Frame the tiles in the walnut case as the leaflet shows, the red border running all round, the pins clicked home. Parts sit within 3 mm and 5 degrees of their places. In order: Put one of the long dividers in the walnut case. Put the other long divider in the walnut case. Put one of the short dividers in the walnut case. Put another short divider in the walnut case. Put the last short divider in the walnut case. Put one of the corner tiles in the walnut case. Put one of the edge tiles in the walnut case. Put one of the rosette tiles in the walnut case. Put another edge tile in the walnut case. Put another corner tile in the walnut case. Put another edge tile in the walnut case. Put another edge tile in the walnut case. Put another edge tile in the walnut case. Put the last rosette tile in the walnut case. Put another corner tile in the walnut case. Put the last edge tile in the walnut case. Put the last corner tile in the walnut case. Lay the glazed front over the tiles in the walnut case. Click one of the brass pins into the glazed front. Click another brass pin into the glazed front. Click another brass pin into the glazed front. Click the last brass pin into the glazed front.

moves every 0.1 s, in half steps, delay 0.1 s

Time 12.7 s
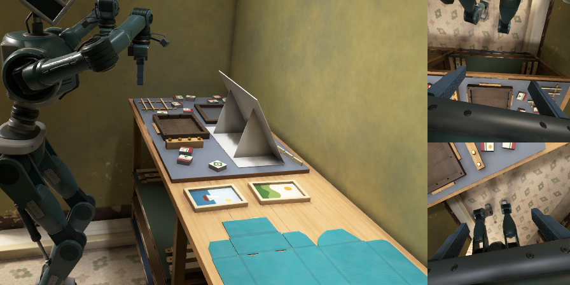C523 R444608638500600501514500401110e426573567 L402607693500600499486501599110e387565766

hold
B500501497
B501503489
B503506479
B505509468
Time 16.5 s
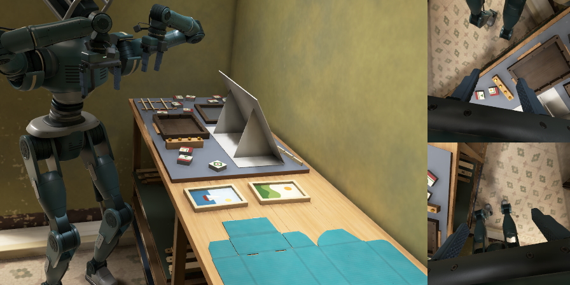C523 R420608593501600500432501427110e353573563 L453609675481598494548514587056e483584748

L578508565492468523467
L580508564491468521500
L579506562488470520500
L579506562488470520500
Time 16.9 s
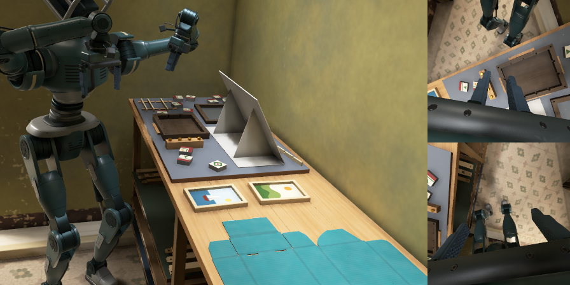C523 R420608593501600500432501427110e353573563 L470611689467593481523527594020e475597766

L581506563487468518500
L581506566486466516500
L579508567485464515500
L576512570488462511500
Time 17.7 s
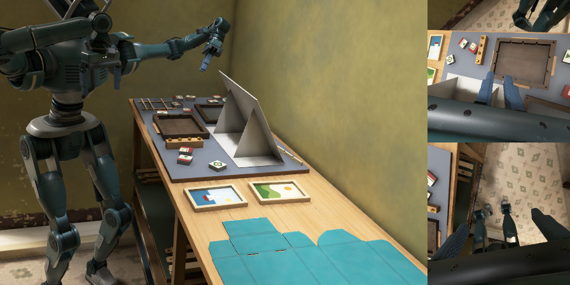C523 R420608593501600500432500427110e353573563 L501616721476582448464542583019e457611782

L550554573527434490500e450502529
L575550560519440497500e483490511
L592548549513444502500e505494497
L597548541508444502500
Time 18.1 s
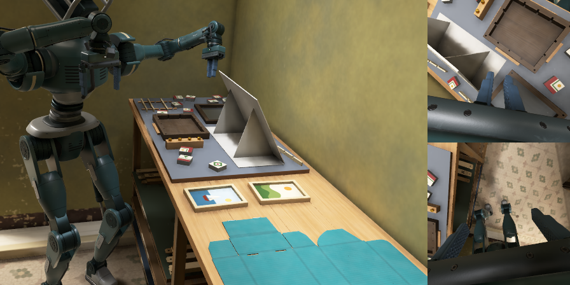C523 R419608593501600500432500427110e353574563 L511627734500590457434532568019e450611786

L597550532510444502500
L595556522514444501500
L597562507515444503500
L597568498516444505500
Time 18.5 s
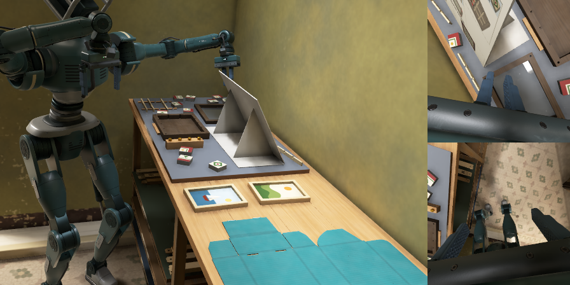C523 R419608593501600500432500427110e353573563 L532638742514594468411526537019e456608783

L592570494519444506500
L587568492520444508500
L587568492518444508500
L582566492516448509500
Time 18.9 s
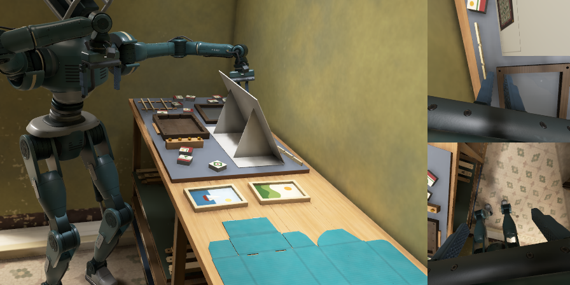C523 R419608593501600500432500427110e353573563 L551652742518598488402519500019e470603772

L565566490514458509500
L544562490510470506500
L524548494505484502500
L511530494
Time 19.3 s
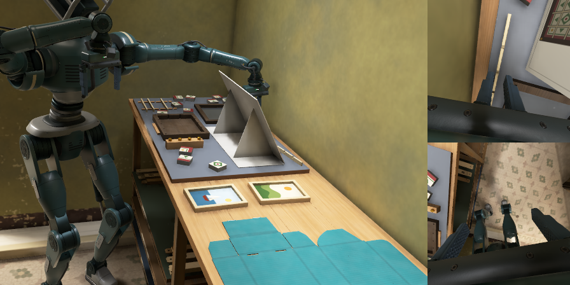C523 R420608593501600500432500427110e353573563 L566668741513599504406514470019e485605750

L504514498
L501504497500500500500
hold
hold
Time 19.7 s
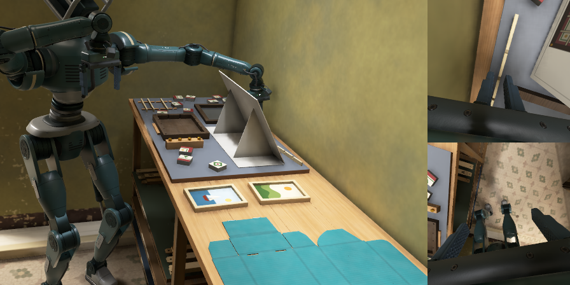C523 R419608593501600500432500427110e353573563 L566671741513599504406514469019e486605749

L500514500
L501530502500502500500
L501540502
L501536502
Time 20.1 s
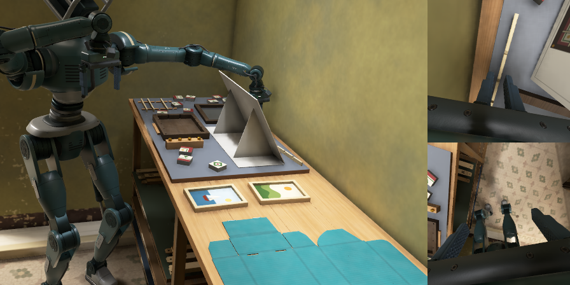C523 R419608593501600500432500427110e353573563 L567675741513599504406514470019e486607748

L499522503
hold
hold
hold
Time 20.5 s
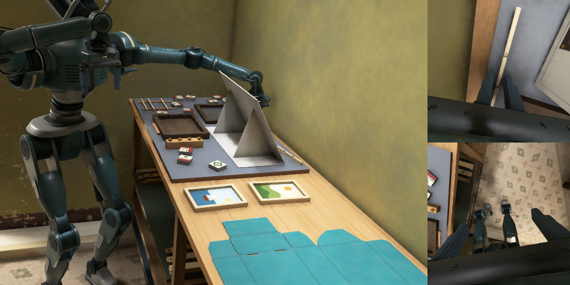C523 R419608593501600500432500427110e353573563 L567679741513599504406514470019e486609747

L500500500500500500481
hold
hold
hold
hold
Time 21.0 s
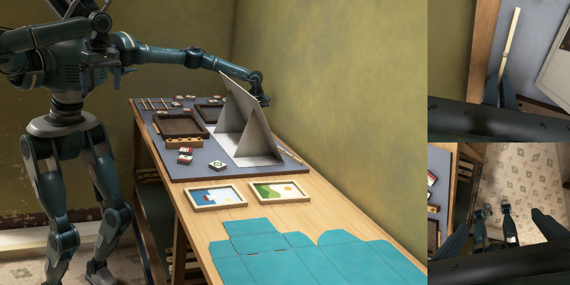C523 R419608593501600500432500427110e353573563 L567679741513599504406514470005e486609747

hold
L500492500
L500482500
L493466504
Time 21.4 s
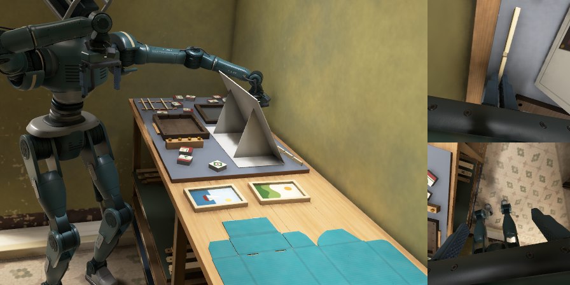C523 R420608593501600500432500427110e353573563 L567678741513599504406514470005e486608748

L482448514500496500500
L461446532498490501500
L438462554499484503500
L422474567499480503500
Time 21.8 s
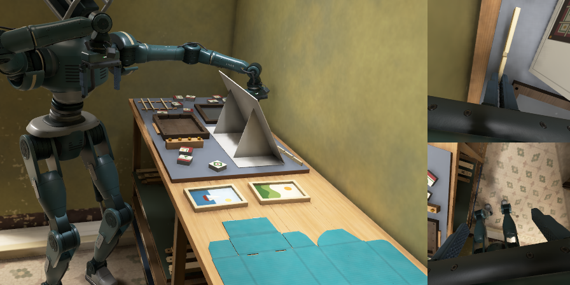C523 R420608593501600500432500427110e353573563 L561668746513599505407514465005e479604762

L419478568499478503500
L414482564499480503500e422508575
Re503504501 L406490557500482504500e417518569
L399496540498488505500
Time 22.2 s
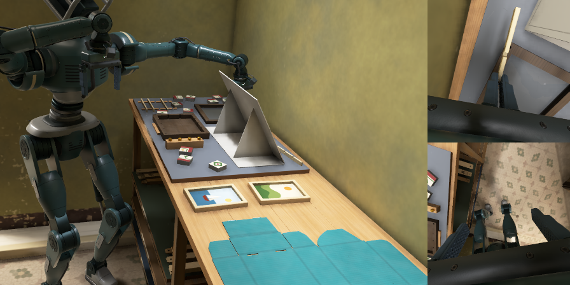C523 R419608593501600500432500427110e354574563 L542664761511599506414513451005e462606779

L394502518
L393508491498506505500
L398514466498514505500e427512532
L405516449498516505500
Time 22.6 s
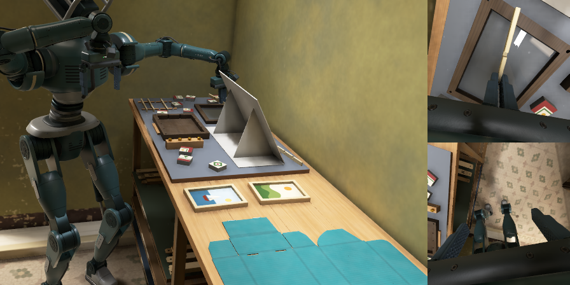C523 R419608593501600500432500427110e354574563 L520664763509599505414510450005e444608789

L408514438497518506500
L419512425497516506500e475500509
L437508411497512506500e505504497
L450504402497510506500e530500488
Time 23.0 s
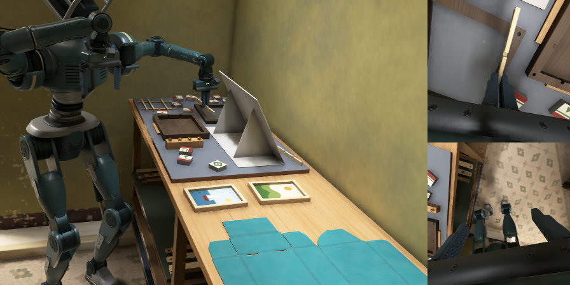C523 R419608593501600500432500427110e354574563 L501667749506600503409507460005e438609791

L460502395497508506500e548494483
L462504395498508505500e560494477
L465500396499508503500e569494468
L466502403499506503500
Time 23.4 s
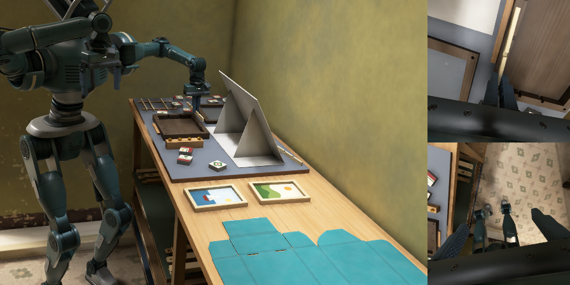C523 R419608593501600500432500427110e354574563 L492668726502600501406503466005e450607786

L471504411497506504500
L478508433
L484510457
L493510479498502501500
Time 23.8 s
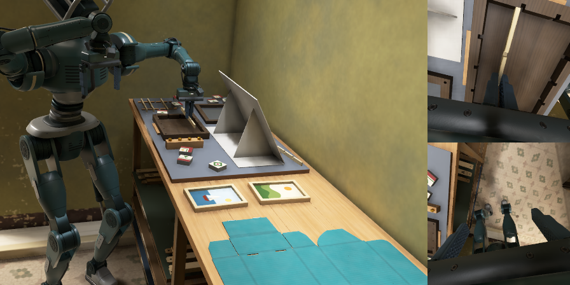C523 R420608593501600500432500427110e354574563 L487668710501600501405501469005e460606780

L498504492
L500500500500500500500
hold
L500500500
hold
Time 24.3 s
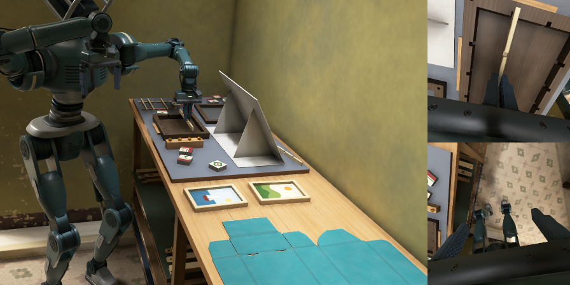C523 R419608593501600500432500427110e354574563 L486670707500600500405500469005e462606778

L500502500
L502502504
L502506504
L501508502
L500510500
